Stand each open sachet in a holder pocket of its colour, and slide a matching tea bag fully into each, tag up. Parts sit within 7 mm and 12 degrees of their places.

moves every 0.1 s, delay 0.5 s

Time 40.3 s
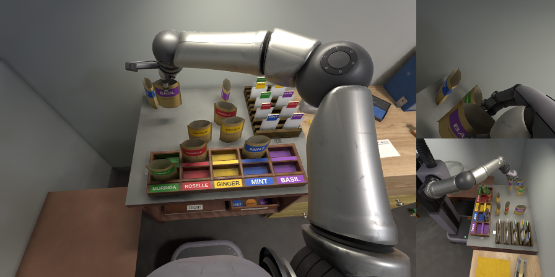C557 R468597360483598499492500600028t513517605i520557606m505558606r492534552e544543300 E496557

R568501461e564522453
R568501461e560531449
R568501461498500500500e556540444
R569502462e549547439
R568502462498500499500e540555439
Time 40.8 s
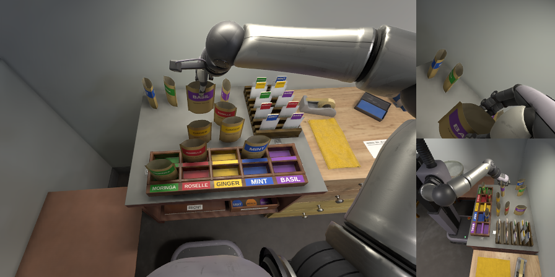C557 R496589345483598497493501600028t513517605i520557606m505558605r492535551e572539287 E496557

R568502462498500499500
R567503462
R565509464
R560519467
R541535477
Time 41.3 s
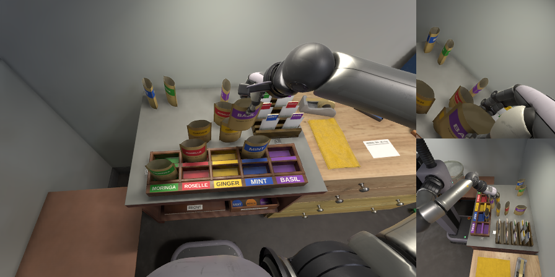C557 R526589329482598496493503600028t513517605i520557606m505558605r492535551e598552265 E496557

R522547488
R506547496
R501538500
R499523500
hold
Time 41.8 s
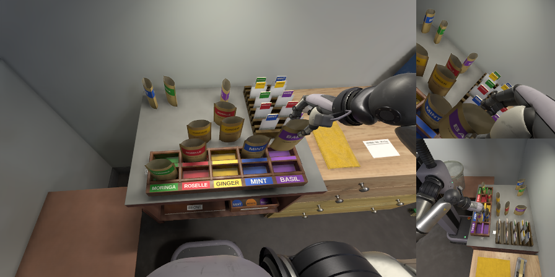C557 R554592314482598495493504600028t513517605i520557606m505558605r492535551e606580240 E496557

hold
hold
hold
hold
hold
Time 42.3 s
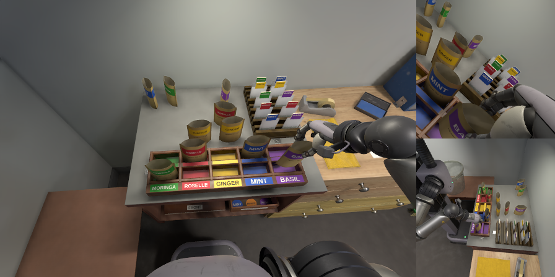C557 R560608310483598494493504600028t513517605i520557606m505558605r492535551e603591229 E496557

R499499502
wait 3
R499500500
hold
R499501500
R499505498499502500500
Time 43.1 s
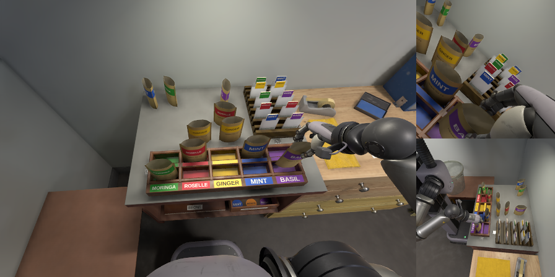C557 R560609311483598494493504600028t513517605i520557606m505558605r492535551e603591229 E496557

R499511497499503500500
R499521498
R499528500
R499526500
R499519500
R499510500
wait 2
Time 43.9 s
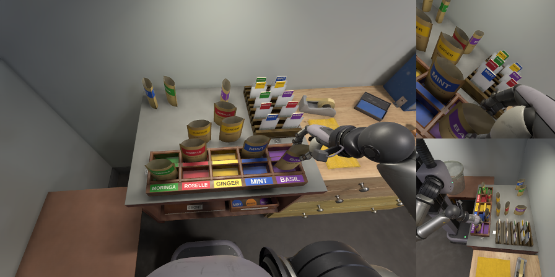C557 R560613310483598494495505600028t513517605i520557606m505558605r492535551e603592227 E496557

hold
Rt501505499i499497499
Rt500502500i500499500m500499500
Rt500499500i500501500m500501500
Rt500498500i500502500m500503500
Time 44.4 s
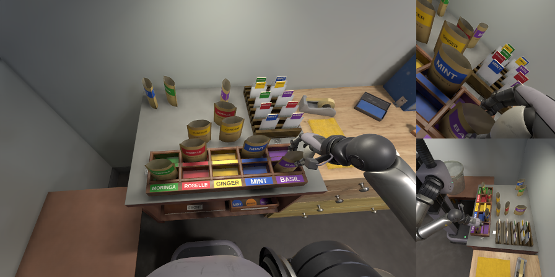C557 R560620310483598494495505600028t513517605i520557606m505558605r492535551e602593224 E496557

Rt500497500i500504500m500504500
Rt500496500i500505500m500505500
Rt500491500i500513500m500511500r500499502
Rt500494500i500511500r500499503
Rr500499504
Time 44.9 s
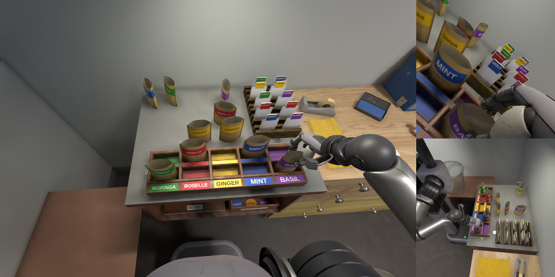C557 R560620310483598494495505600029t513516605i520557606m505558606r492535551e602593224 E496557

hold
hold
R499499501i499500500
R499497501
R499490500
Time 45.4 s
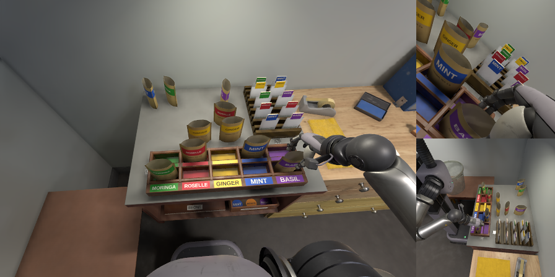C557 R560620310483598494495505600048t512508605i520569606m505569606r492534552e602593224 E496557

R499482500
R499472500
R499467500
R499468500
R499474500
R499484500
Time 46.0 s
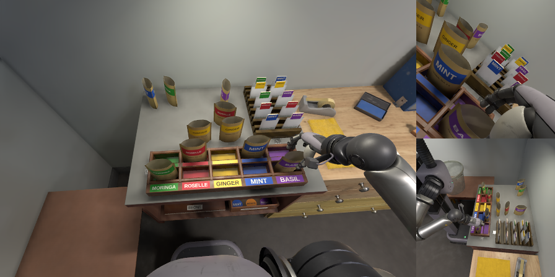C557 R560620310483598494495505600051t512507605i520572606m505571606r492534555e602593225 E496557

hold
hold
hold
B501500500
B510500500
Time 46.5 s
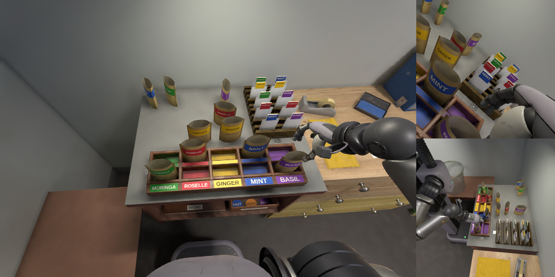C557 R560607310483598494495505600051t512507605i519572606m505571606r492534555e604590229 E496557

B525500500
R498500504 B539500500
B544500500
B539501500
B524501500
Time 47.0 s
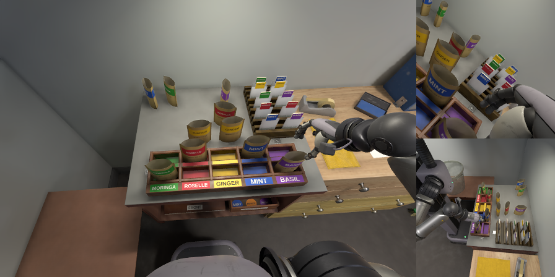C557 R560606310483598494495505600051t512507605i519572606m505571606r492534555e604590230 E496557

hold
hold
R500498495
hold
hold
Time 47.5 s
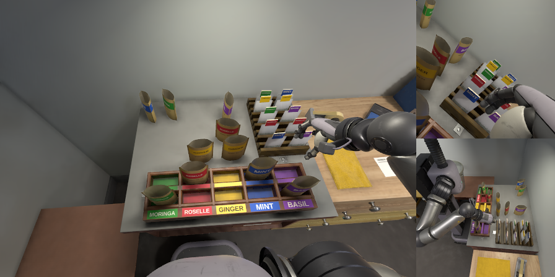C558 R560606310483598493495506600051t512507605i519572606m505571606r492534555e604589226 E496557

hold
hold
hold
hold
R500499502500499499500
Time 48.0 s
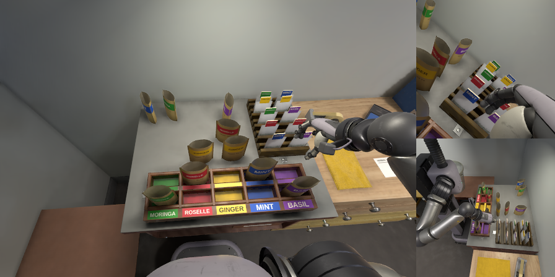C557 R560605310483598494495505600051t512507605i519572606m505571606r492534555e604590230 E496557

R502499505499496497500
R505498508499493495500
R508497512498490492500e505482513
R509495517498486490500e506476517
R510493521497483488500e506470523
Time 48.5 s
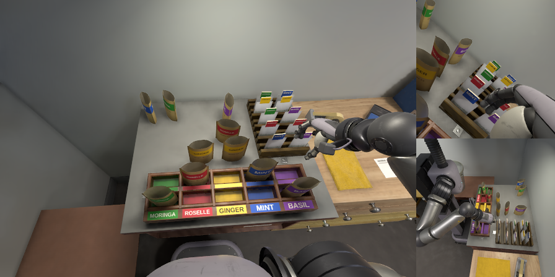C557 R560605310483598494495505600051t512507605i519572606m505571606r492534555e604590230 E496557

R508491526497479487500e504468530
R506488531498476487500e501466536
R501486537498473486500
R496485542499470486500
R488485546500467487500e487465552
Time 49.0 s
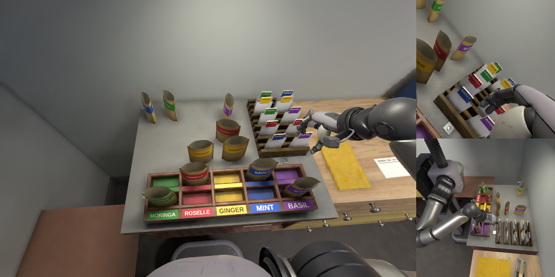C557 R563604315494599490483509598051t512507605i519572606m505571606r492534555e605584234 E496557

R478485550501464489500e480469557
R466486553502461490500e473474561
R455488554503459492500e466476562
R444492554504457494500e459484563
R434495551505457497500
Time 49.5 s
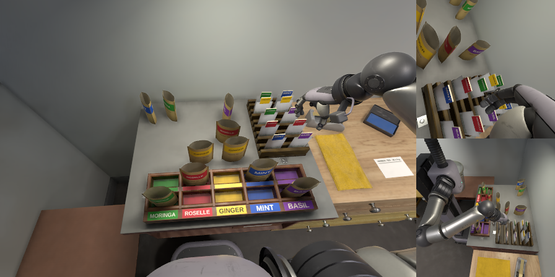C557 R566599329518598489450519584051t512507605i519572606m505571606r492534555e605569250 E496557

R424500547506457500500
R417504541507458503500
R411507535508459506500
R409510527509461508500
R408512520509463510500
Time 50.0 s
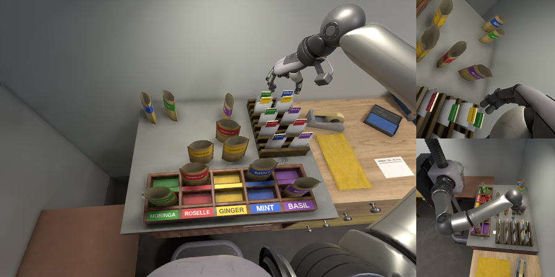C557 R550594353532595507414526543051t512507605i519572606m505571606r492534555e594557275 E496557

R411514513509466511500
R415515506508470511500
R422514501508474512500
R429513497507478512500
R439512494506481511500
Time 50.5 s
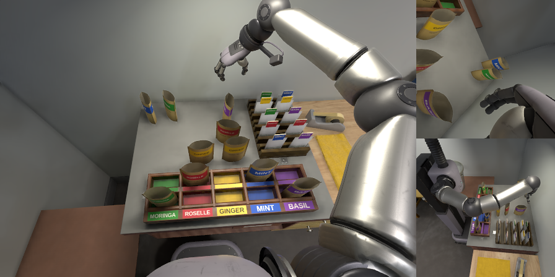C557 R513597370513594531402518488051t512507605i519572606m505571606r492534555e570557297 E496557

R449510493506485510500
R460508493505489508500
R471505494503492506500
R482503495502495504500
hold
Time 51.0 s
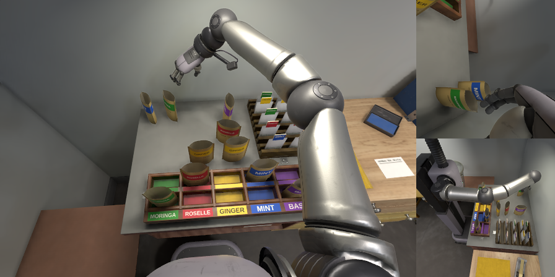C557 R478603373482590541413505450051t512507605i519572606m505571606r492534555e546565306 E496557

hold
hold
hold
hold
hold
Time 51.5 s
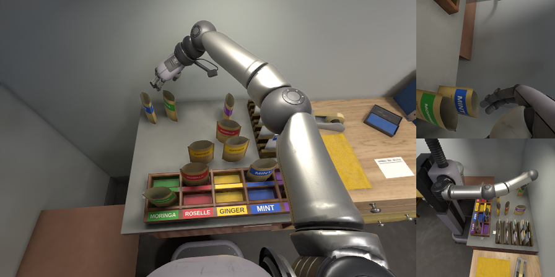C557 R463606370468585542421500438051t512507605i519572606m505571606r492534555e535569307 E496557

R500499498
hold
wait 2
R499509498
R499519498
R499527498
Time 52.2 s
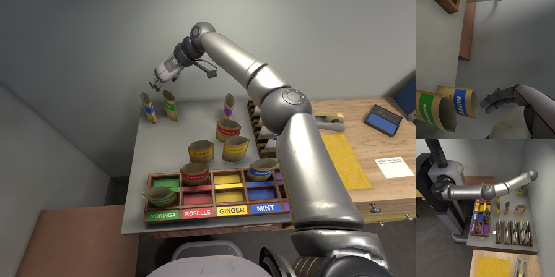C557 R463606370467585542421500438051t512507605i519572606m505571606r492534555e535570307 E496557

R499525499
R500518499
hold
hold
hold
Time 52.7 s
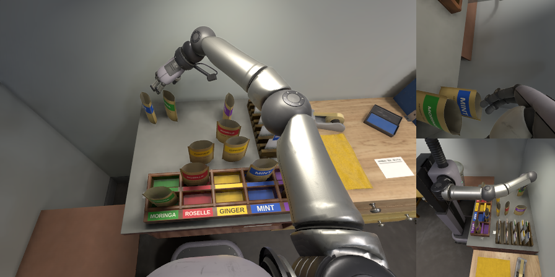C557 R463610370467585542421500438051t512507605i519572606m505571605r492534555e535571307 E496557

hold
R499513498500501500500t500504500i500497500m500495500
R499524498
R500524498i500497500m500495500
R500511499500501500500t500503500i500496500m500495500
Rt500504500i500495500m500495500
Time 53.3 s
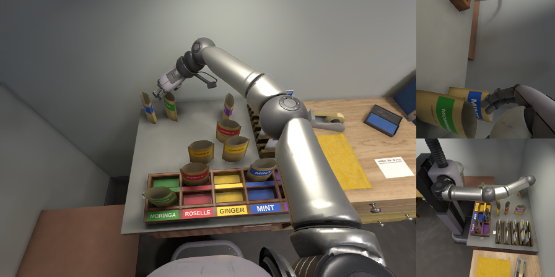C557 R463616370467585542421500438051t512507605i519572606m505571606r492534555e535574307 E496557

Rm500494500
Rt500504500i500494500m500494500
Rt500504500i500494500m500494500
Rt500505500i500494500m500494500
R499497499t500505500i500493500m500494500
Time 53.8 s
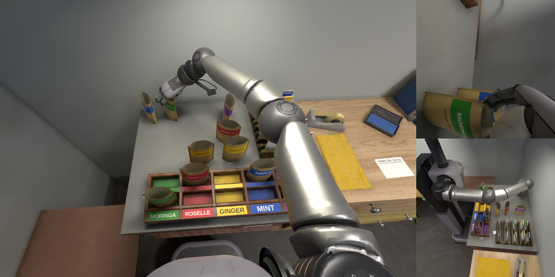C557 R463623370467585542421499439042t513511605i519567606m505565606r492534555e535577307 E496557

R499487499t500500499i500493499m500499499
R499474498500501500500t500504499i500498499m500497499e504491501
R499460492501509499500t500509498i500498499m500497498r500501499
R499452483501518499500r500500498
R499455471501527498500r500500497
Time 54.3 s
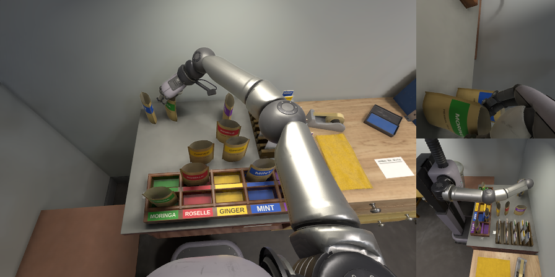C557 R463623370468585542420500439029t513516605i519559606m505557606r492534555e535577307 E496557

R499464461500532499500t501507499
R497473457500535499500
R496478456500536500500m500496499r500501498
R496481459499536500500
R497483461499536500500
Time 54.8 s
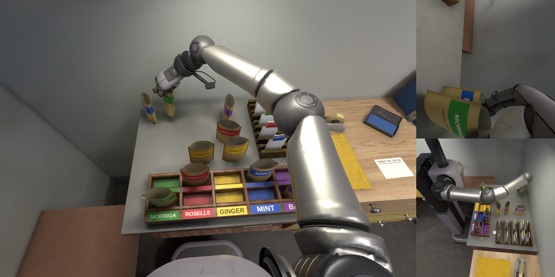C557 R463610367474585547413501450028t512516604i520557605m505557605r492534554e542572307 E496557

R498483464499536499500
R499482466499537499500e465452465
R498482467499538499500e467465468
R498483467499538500500e467473471
R498484465499538499500e465477473
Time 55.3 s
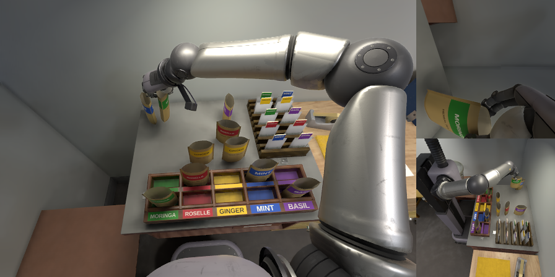C557 R463599351502584554400503499028t513516604i520558606m505557606r492535551e550542299 E496557

R498486464499537499500e465482474
R498489463499537499500e464486475
R498491462499537499500e465491476
R499494460499537499500e465494478
R500497458499537499500e469499483
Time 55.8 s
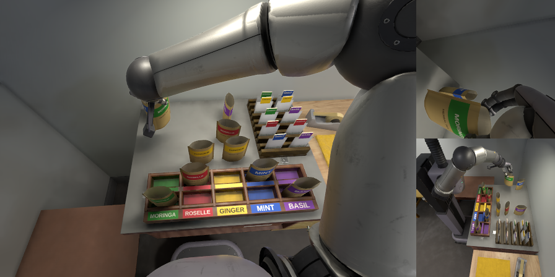C557 R464591336531585543414505551028t513516604i520558606m505556606r492535550e536520285 E496557

R500499454499536499500e472502488
R501500452498534499500e478506496
R501502456498526499500e485505499
R501503464499517500500e491505502
R501503477e496503502
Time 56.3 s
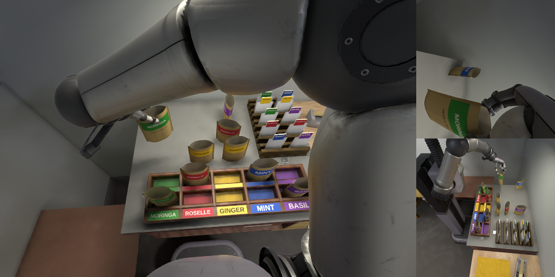C557 R464587319549585519454507588028t513516604i520558606m505556606r492535550e521514274 E496557

hold
hold
hold
hold
hold
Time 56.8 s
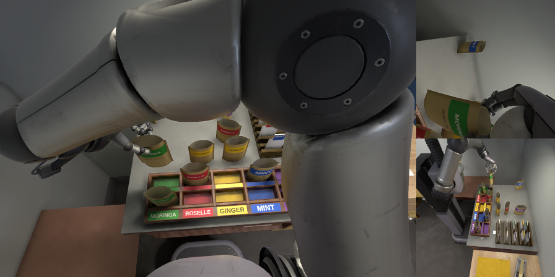C557 R465588301553585497492508599028t513516604i520558606m505556606r492535550e512516271 E496557

hold
R500500501
hold
hold
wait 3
B499499500
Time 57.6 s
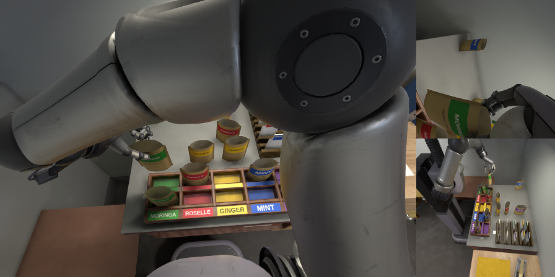C557 R465588299553585496493508599028t513516604i520558606m505556606r492535550e512516272 E496557

hold
Rt502507499i499497499
hold
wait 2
Re502503506
Re504507513
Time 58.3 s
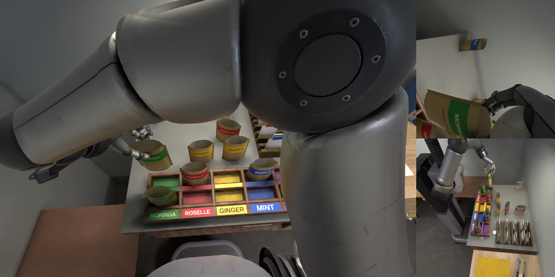C557 R465588299553585496493508599028t513516604i520558606m505556606r492535550e512516272 E496557

Re505510518
R500509500t499507499e502513519
R499521499e496516518
R499536498e490518516
R499547498e485522516
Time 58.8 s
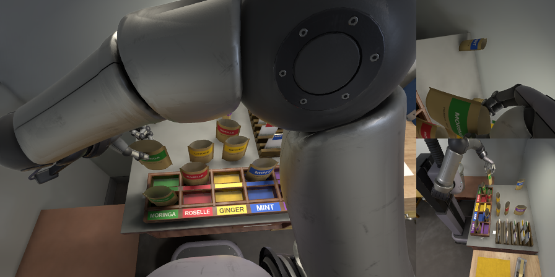C557 R465588299553585496493508599028t514516604i519558605m505556606r492535550e512516272 E496557

R500548499e486526519
R500541500e489525517
R500527500
R500513500500500500500
R500504499
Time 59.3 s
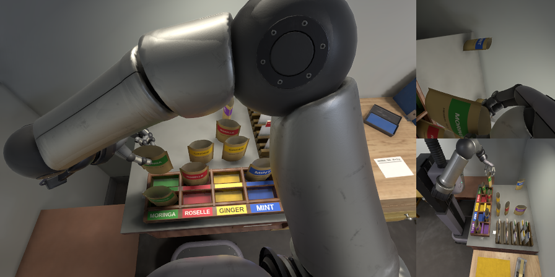C557 R464596299553585496493509599028t513516604i519558605m505556606r492535550e512522280 E496557

hold
hold
R501500498499498500500
R501501496499496500500
R501504496
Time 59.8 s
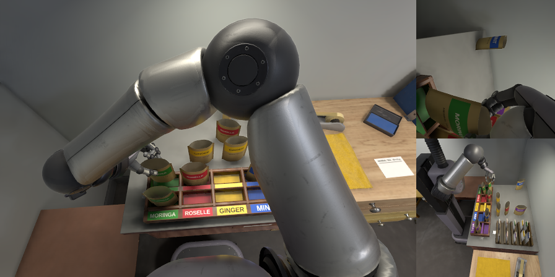C557 R464609299553584496493509599028t513516604i519558605m505556606r492535550e507530285 E496557

R501509498
R500520500e496517512
R500528501e495524516
R499527502
R500519501
R500510500
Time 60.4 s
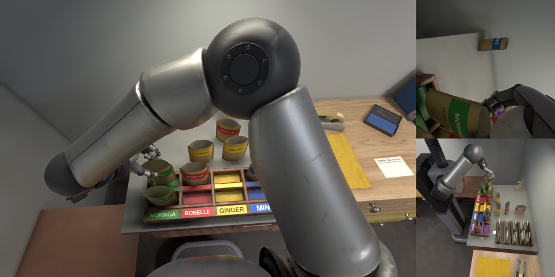C557 R465610298553584497490509599028t513516604i519558605m505556606r492535550e508530285 E496557

hold
hold
hold
Rt499505499m500497499
Rt500502500i500499500m500499500
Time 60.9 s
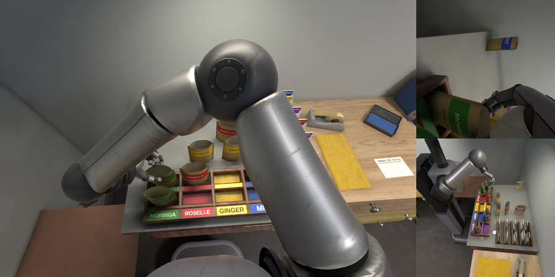C557 R465619298554584497490510599028t513516604i519558605m505556606r492535550e505537289 E496557

Rt500499500i500501500m500501500
Rt500498500i500503500m500502500
Rt500497500i500504500m500504500
Rt500496500i500505500m500505500
Rt500491500i500511500m500513500r500499502
